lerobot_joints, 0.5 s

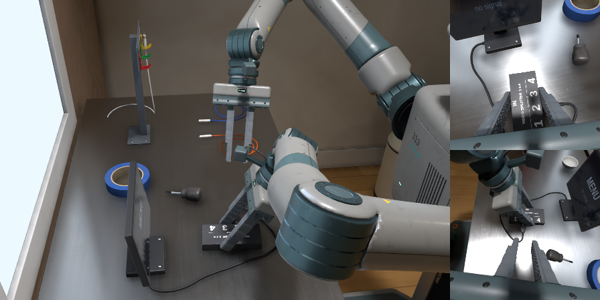R joints -38 132 46 124 -48 42 -29, 503 -146 132, 12 53 -84, 98 -19 2, 27. L joints 112 14 -106 125 -108 78 110, 543 -15 24, 49 -4 -87, -8 -100 0, 60. Torso joints 547. Camera 647 684 759, -11 -80 -58, -99 12 2
{"right_j1.pos": -37.6, "right_j2.pos": 131.6, "right_j3.pos": 45.8, "right_j4.pos": 124.2, "right_j5.pos": -48.4, "right_j6.pos": 42.1, "right_j7.pos": -29.0, "right_grip.pos": 21, "left_j1.pos": 111.9, "left_j2.pos": 13.8, "left_j3.pos": -106.2, "left_j4.pos": 124.7, "left_j5.pos": -107.8, "left_j6.pos": 77.6, "left_j7.pos": 109.6, "left_grip.pos": 47, "t1.pos": 546.8}

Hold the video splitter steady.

{"right_j1.pos": -44.1, "right_j2.pos": 138.7, "right_j3.pos": 45.9, "right_j4.pos": 124.6, "right_j5.pos": -50.9, "right_j6.pos": 34.6, "right_j7.pos": -27.2, "right_grip.pos": 21, "left_j1.pos": 111.8, "left_j2.pos": 15.2, "left_j3.pos": -106.2, "left_j4.pos": 125.7, "left_j5.pos": -108.8, "left_j6.pos": 75.9, "left_j7.pos": 106.8, "left_grip.pos": 39, "t1.pos": 546.5}
